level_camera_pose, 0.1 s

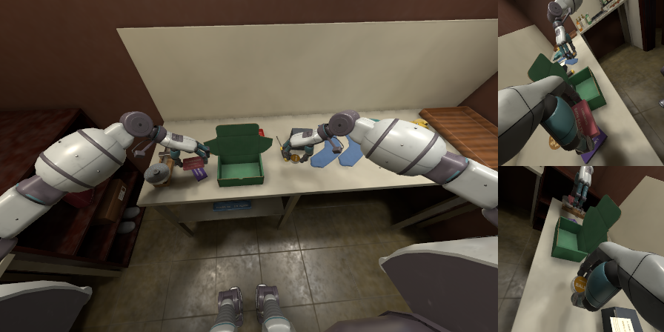R 216 600 482, 1 100 2, -94 0 35, 40, tips 23 28 153, 30 89 154, 6 88 154. L -246 579 442, 2 100 4, -98 3 -22, 85, tips 22 -6 154, 30 -111 155, 6 -112 153. Base. Camera 732, 0 81 59, 100 0 0
R554650371501600502406500535040t500500500i500500500m500500500 L438645361502600504402503478085t500500500i500500500m500500500 B500500500

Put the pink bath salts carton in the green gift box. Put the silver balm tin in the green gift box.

R554650371501600502406500535025t500511498i500493499m500497499 L447646362502600504402503478070t501489500i500505501m500504500
